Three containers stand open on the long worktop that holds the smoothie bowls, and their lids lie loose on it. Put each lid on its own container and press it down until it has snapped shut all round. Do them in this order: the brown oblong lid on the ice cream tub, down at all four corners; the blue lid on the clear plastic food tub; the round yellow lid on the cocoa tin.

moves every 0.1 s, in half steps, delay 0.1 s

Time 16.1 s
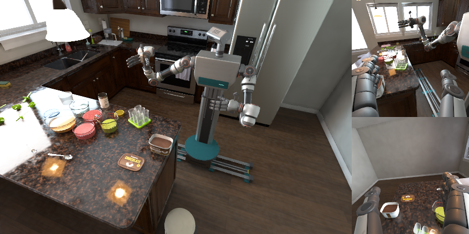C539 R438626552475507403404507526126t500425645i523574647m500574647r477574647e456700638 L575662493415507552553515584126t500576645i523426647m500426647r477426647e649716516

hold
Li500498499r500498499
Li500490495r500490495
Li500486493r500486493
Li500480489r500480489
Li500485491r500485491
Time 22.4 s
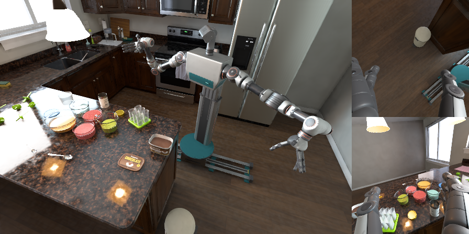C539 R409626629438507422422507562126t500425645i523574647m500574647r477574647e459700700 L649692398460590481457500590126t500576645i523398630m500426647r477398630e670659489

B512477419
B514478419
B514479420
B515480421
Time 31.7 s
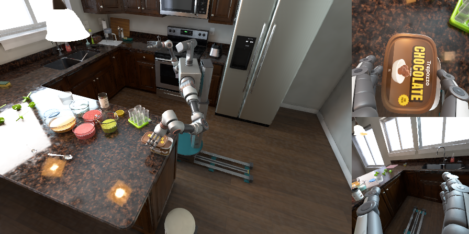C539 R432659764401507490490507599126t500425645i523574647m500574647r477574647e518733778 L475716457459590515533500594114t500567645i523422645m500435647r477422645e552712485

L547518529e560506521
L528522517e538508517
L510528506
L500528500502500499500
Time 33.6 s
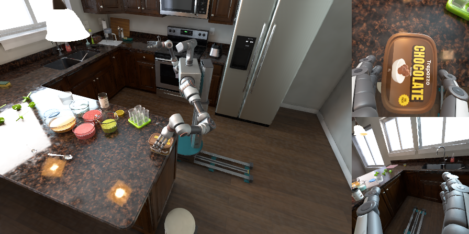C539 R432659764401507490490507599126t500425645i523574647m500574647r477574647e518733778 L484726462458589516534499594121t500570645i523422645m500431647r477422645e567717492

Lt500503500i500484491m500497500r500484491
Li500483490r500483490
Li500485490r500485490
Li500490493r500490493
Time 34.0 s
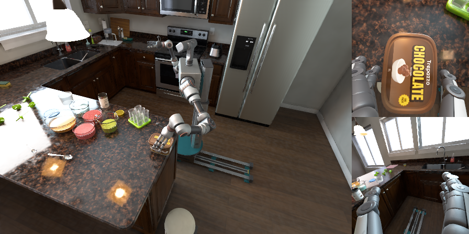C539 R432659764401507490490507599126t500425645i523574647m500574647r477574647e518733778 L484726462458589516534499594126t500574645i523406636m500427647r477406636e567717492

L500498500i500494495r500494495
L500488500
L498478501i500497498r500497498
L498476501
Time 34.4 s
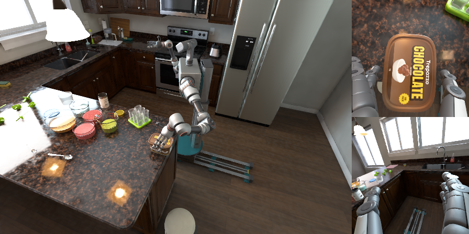C539 R432659764401507490490507599126t500425645i523574647m500574647r477574647e518733778 L484724462458589516534499594126t500574645i523400631m500427647r477400631e567717491

L500478500i500498498r500498498
L500486500
hold
hold
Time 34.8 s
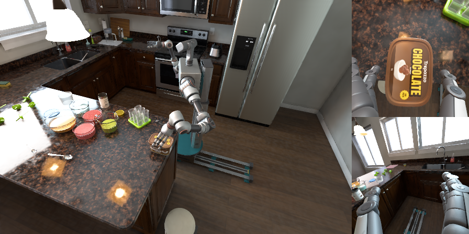C539 R432659764401507490490507599126t500425645i523574647m500574647r477574647e518733778 L484721462458589516534499594126t500574645i523397629m500427647r477397629e566715490

hold
L498502499t500495500m500505500
Lt500489500m500510500
Lt500488500m500511500
Lt500490499m500510499
Lt500493499m500510499
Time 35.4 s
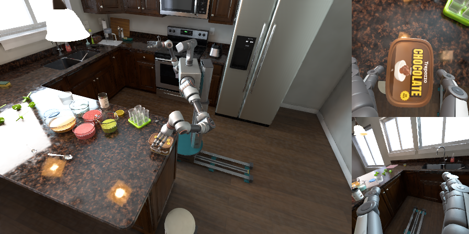C539 R432659764401507490490507599126t500425645i523574647m500574647r477574647e518733778 L483721462458589516534499594111t500565645i523397629m500437647r477397629e566715490

Lt500494500m500510500
Lt500494500m500512500
Lt500493500m500510500
Lt500492500m500504500
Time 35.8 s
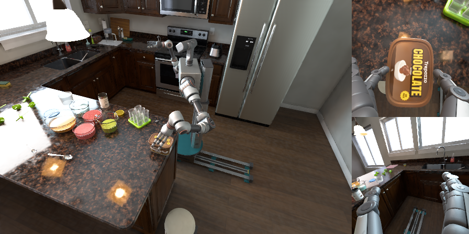C539 R432659764401507490490507599126t500425645i523574647m500574647r477574647e518733778 L483721462458589516534499594091t500558645i523397629m500449647r477397629e566715490

Lt500492500m500503500
Lm500501500
Lt500495501i500502502m500515499r500502502
Lt500501500i500500501m500501500r500500501
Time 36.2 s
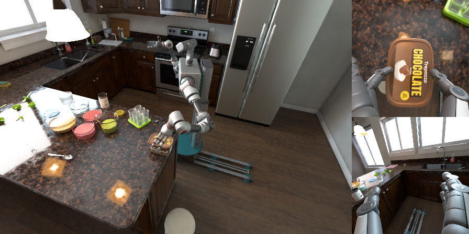C539 R432659764401507490490507599126t500425645i523574647m500574647r477574647e518733778 L483721462458589516534499594077t500550645i523397629m500455647r477397629e566715490

Lt500497500
Lt500497499
L500502500
L500512500i500499499m500499500r500499499
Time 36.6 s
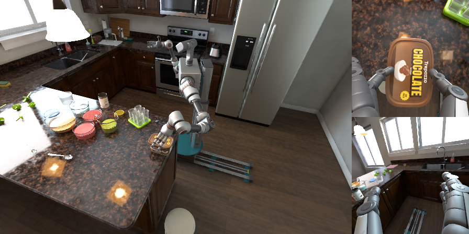C539 R432659764401507490490507599126t500425645i523574647m500574647r477574647e518733778 L483721462458589516534499594073t500548645i523398630m500457647r477398630e566715490

L500522500
L498524501
L498524501i500498498r500498498
L498532501
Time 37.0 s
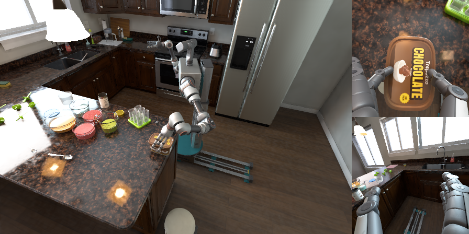C539 R432659765401507490490507599126t500425645i523574647m500574647r477574647e518733778 L483724462458589516534499594072t500545645i523399631m500456646r477399631e567716491

L496538499
L495538497t500502501
L495536495m500503502
L496522495t500503502m500504502
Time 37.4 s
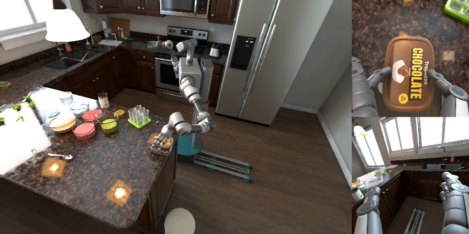C539 R433659766401506490490508599126t500425645i523574647m500574647r477574647e518733778 L483724463457589516534500594072t500543644i523399631m500453645r477399631e567717491

L496506495t500503502
L499492496t500503501
L499480498m500502502
L500480500t500500499
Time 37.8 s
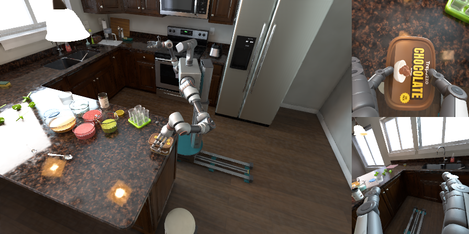C539 R432659764401507490490507599126t500425645i523574647m500574647r477574647e518733779 L483723462458590516534499594072t500546646i523399631m500457647r477399631e566716491

Lm500499500
Lt500499500m500499499
Lt500499500
L500502500
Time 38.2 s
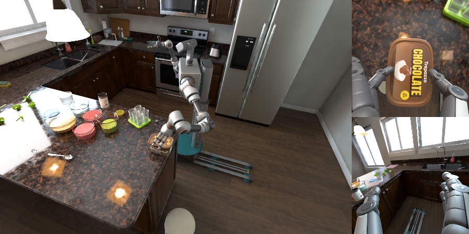C539 R432659765401507490490507599126t500425645i523574647m500574647r477574647e518732779 L483721462458589516534499594072t500546645i523399631m500457647r477399631e566715490

hold
L510500497
L525502491
L539504485
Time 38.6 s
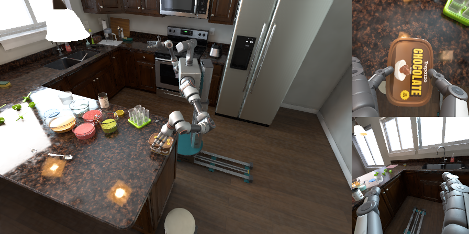C539 R432659765401507490490507599126t500425645i523574647m500574647r477574647e518733779 L484721462458589516534499594072t500546645i523399631m500457647r477399631e566715490

L552504480
L552506480
L541506485
L525512491
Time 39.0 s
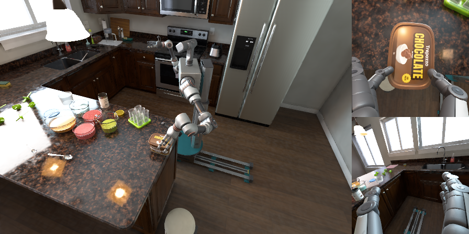C539 R432659764401507490490507599126t500425645i523574647m500574647r477574647e518733778 L494722458458589516534499594072t500546645i523399631m500456647r477399631e571716493

L510520497
L500522500
L498528501
L498530499
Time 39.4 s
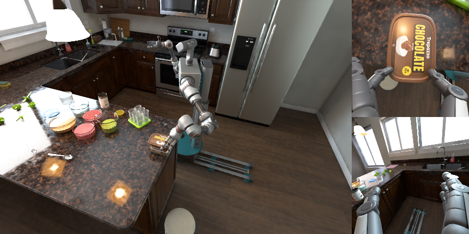C539 R432659765401507490490508599126t500425645i523574647m500574647r477574647e518733778 L497724457458589515534500594072t500546645i523399631m500456646r477399631e573718495

L497532497
L496524495t500502501
L498510494m500503502
L489502499t500502501m500503502
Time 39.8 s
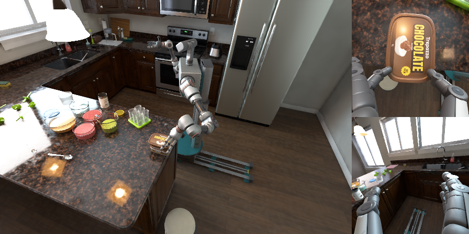C539 R432659765401507490490508599126t500425645i523574647m500574647r477574647e518733778 L498724458458589516534500594073t500544644i523399631m500454645r477399631e573718495

L475500507
L459500515
L442500524t500499500m500501501
L435498526
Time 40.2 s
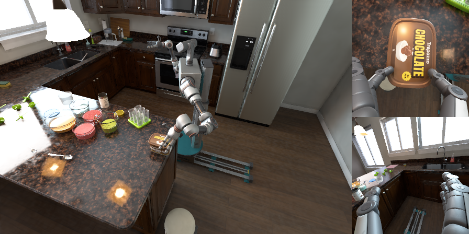C539 R432659764401507490490507599126t500425645i523574647m500574647r477574647e518733779 L493723459458589516533499594072t500546645i523399631m500457647r477399631e571717493

L436498524
L438496523
L438494525m500499500
L446498523m500499499
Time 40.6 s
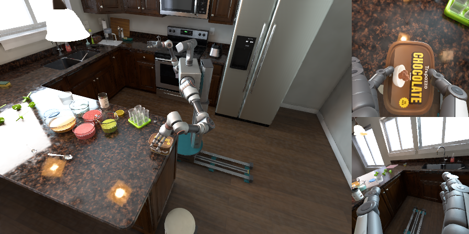C539 R432659764401507490490507599126t500425645i523574647m500574647r477574647e518732779 L479723464459590516534499594071t500546645i523399631m500457648r477399631e564715489

L459500515
L474506509
L489516505
L498522501
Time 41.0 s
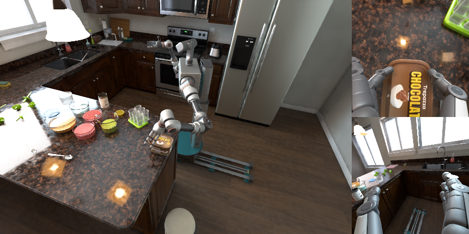C539 R432659765401507490490507599126t500425645i523574647m500574647r477574647e518732779 L469723468459590516534499594071t500546645i523399631m500457647r477399631e559712487

L498528501
L498530501m500500501
Lm500501502
L498520494m500502503
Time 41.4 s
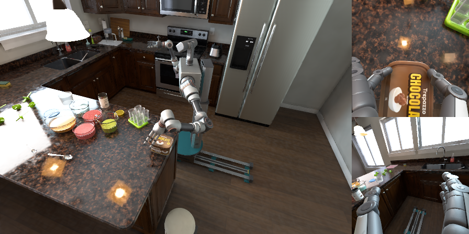C539 R433659765401507490490508599126t500425645i523574647m500574647r477574647e518733778 L469724469457589514534502594073t500545645i523399631m500454645r477399631e560714488

L498506494t500501500m500503503
L499494496
L499482498
L502478499
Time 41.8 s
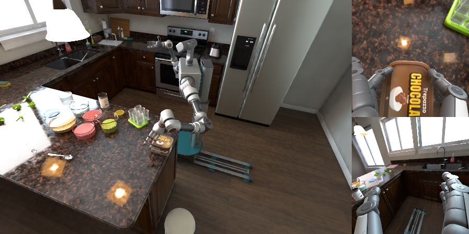C539 R432659765401507490490507599126t500425645i523574647m500574647r477574647e518733779 L469724468458589515533500594072t500546645i523399631m500456647r477399631e560713487

hold
Lm500499499
hold
hold
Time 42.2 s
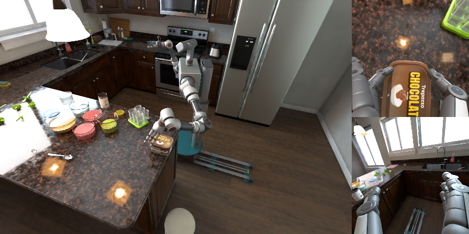C539 R432659765401507490490507599126t500425645i523574647m500574647r477574647e518732779 L469721468458589516534499594071t500546645i523399631m500457647r477399631e559712486

hold
hold
Ri500505498r500505498
Ri500514493r500514493
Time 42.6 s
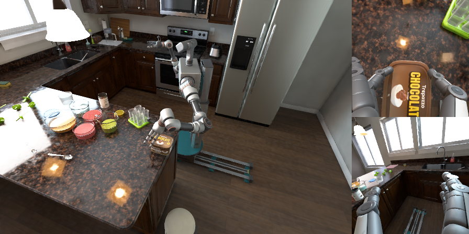C539 R432659764401507490490507599126t500425645i523574647m500574647r477574647e518733779 L469721468458589516534499594072t500546645i523399631m500456647r477399631e559712486

Ri500523487r500523487
hold
Ri500513491r500513491
Ri500509493r500509493
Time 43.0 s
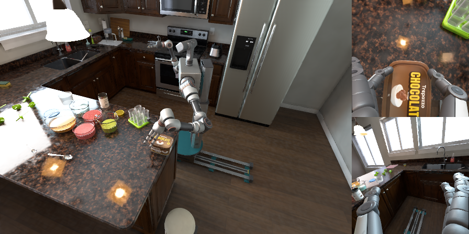C539 R432659764401507490490507599126t500425645i523594636m500574647r477594636e518733779 L469721468458589516534499594072t500546645i523399631m500456647r477399631e559712486

hold
hold
hold
R500494500e500492500 L500492500e498492501
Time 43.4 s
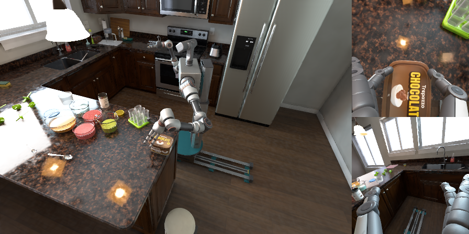C539 R432659764401507490490507599126t500424645i523603629m500574647r477603629e518733779 L469721468458589516534499594072t500546645i523399631m500456647r477399631e559712486

R500480500e500480500 L500480500e498480501
R500468500e500468500 L500468500e500466500
R500458500e501458502 L500458500e498460499
R500448500e498448507 L500448500e495454497
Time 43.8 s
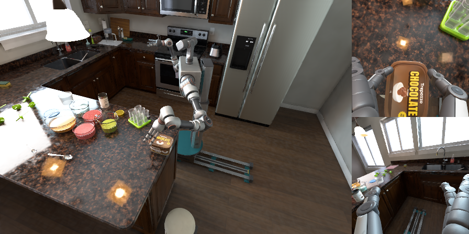C539 R432654764401507490490507599126t500424645i523603629m500574647r477603629e518728779 L469715468458590516534499594072t500546645i523399631m500456647r477399631e559708486

R500452500e499452504 L500452500e498456499
R500458500e501458502 L500458500e498458499
R500462500e499462498 L500464500e500460500
R500460500e500460500 L500460500e500458500
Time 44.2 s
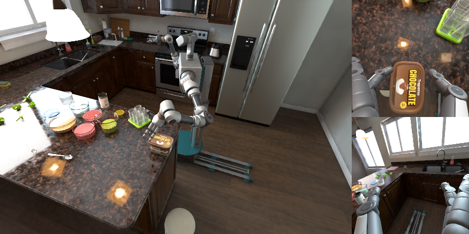C539 R432643764401507490490507599126t500424645i523603629m500574647r477603629e518718780 L469705468458589516534499594072t500546645i523399631m500456647r477399631e558698486

R500462500e499462498 L500462500e500460500
R500460500e500462500 L500462500e500460500
R500462500e500462500 L500462500e500462500
R500462500e500462500 L500462500e498462501
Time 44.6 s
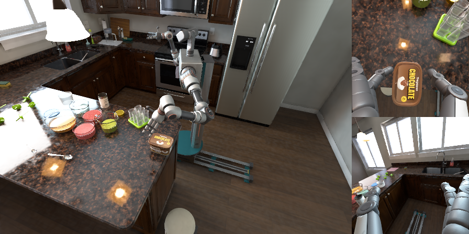C539 R432634764401507490490507599126t500424645i523603629m500574647r477603629e518709780 L469696468458589516534499594072t500546645i523399631m500456647r477399631e558689486

R500462500e499462498 L500462500e500462500
R500462500e501462498 L500462500e500460500
R500468500e503468495 L500468500e502462501
R500478500e502478491 L500478500e503470503
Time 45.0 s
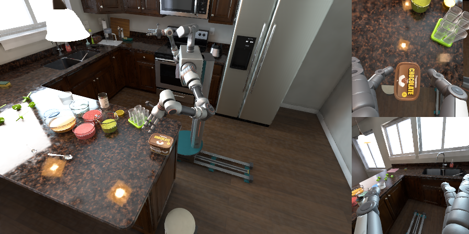C539 R432626764401507490490507599126t500424645i523603629m500574647r477603629e518700779 L469688468458589516534499594072t500546645i523399631m500456647r477399631e558680486

hold
hold
hold
hold
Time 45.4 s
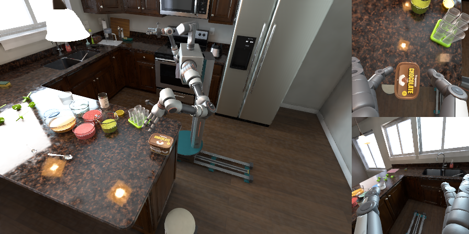C539 R432624764401507490490507599126t500424645i523603629m500574647r477603629e518698778 L469686468458590516534499594072t500546645i523399631m500456647r477399631e559677486

hold
R487512491501500496500 L499480504t500504500m500496500
R472526481501500489500 L495464512t500509500m500491500
R452544468501502481500 L481468536500496500500t500514500m500486500
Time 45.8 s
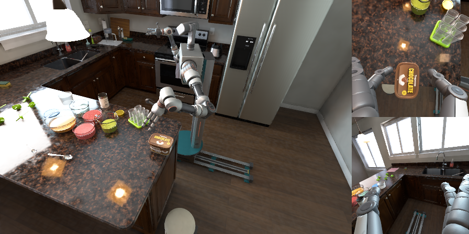C539 R430626763401509490491507599126t500424645i523603629m500574647r477603629e518697779 L469683469458589516533499594075t500547645i523399631m500454647r477399631e558676486

R437560457502502477500 L470478564501492502500t500518500m500483500
R429566451503502474500 L462486587501490502500t500519500m500482500
R424568450503502472500 L454490599501490502500t500515501m500484500
R424570448502502470500e460444519 L454492604501490504500t500509500
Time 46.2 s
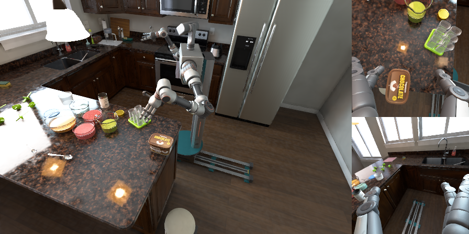C539 R416639753404527492493507600126t500424645i523603629m500574647r477603629e517691782 L462678484457589513527499596116t500567646i523399631m500433647r477399631e555675485

R426572448502502470500e442454507 L452494604502490506500t500507499
R426570450502502470500e425470491 L452494604503490503500m500499500
R424570450501502473500e412492472 L452494604503490503500t500503499
R422570449501502473500e403506456 L452494606501490504500
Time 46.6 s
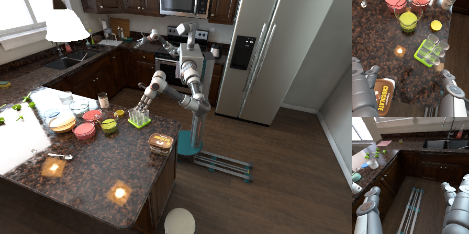C539 R400655742412548494497506600126t500424645i523603629m500574647r477603629e505681784 L451677507454588509519500598126t500575645i523399631m500426647r477399631e548669482

R421570447502502470500e400512444 L454494606501490504500
R423570446502502470500e404510437 L454492604504490505500
R423570446503502472500e411508433 L452492604504490505500
R423570446503502472500e417504431 L452494604501490504500
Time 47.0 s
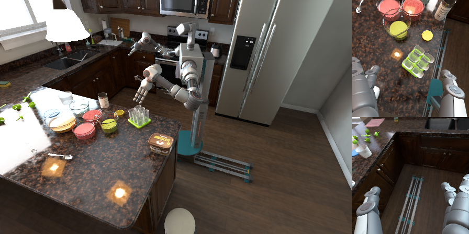C539 R383672731425566497500505600126t500424645i523603629m500574647r477603629e484683772 L441675530451587505511500599126t500576645i523399630m500426647r477399630e534653478

R423570446503502472500e420500426 L452494604501490504500
R421572447503502472500 L454494604501490504500
R423572446503502472500 L458494596501490504500e396408545
R426568448503504474500 L466494573501492504500e418436543
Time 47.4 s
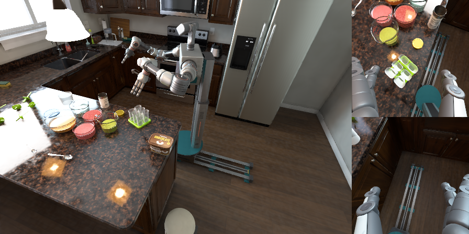C539 R366688719441580499502502600126t500424645i523603629m500574647r477603629e467683756 L430674552449586501503501600126t500576645i523399630m500426647r477399630e511628482

R431562450502502477500 L478496549e446462531
R450546460501502481500 L490498523
R470528473501502487500 L497500505502500501500
R486514485
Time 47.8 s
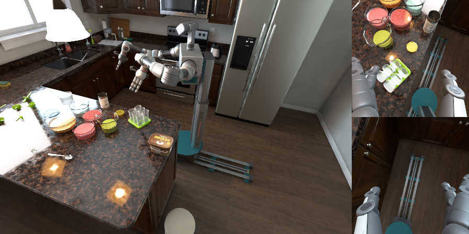C539 R353700710455589502504500600126t500424645i523603629m500574647r477603629e453678739 L426674561448585499500501600126t500576645i523399630m500426647r477399630e498618489

hold
hold
hold
L500500500
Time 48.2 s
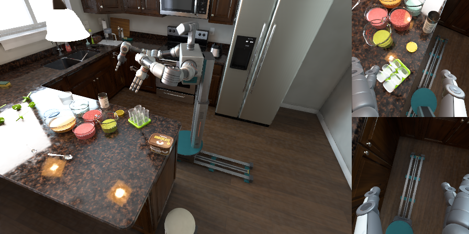C539 R352701709456590502505500600126t500424645i523603629m500574647r477603629e452677736 L426674561447585500500500600126t500576645i523399630m500426647r477399630e498618489

hold
hold
L501498498
hold
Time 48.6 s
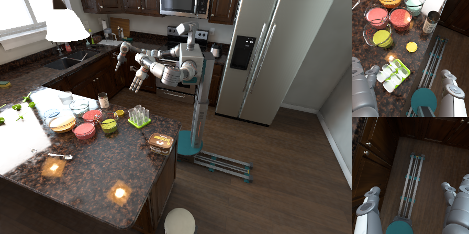C539 R352701709456590502505500600126t500424645i523603629m500574647r477603629e452677736 L426674561447585500500500600126t500576645i523399630m500426647r477399630e498618489

hold
hold
B501499501
B505498506
B511497512
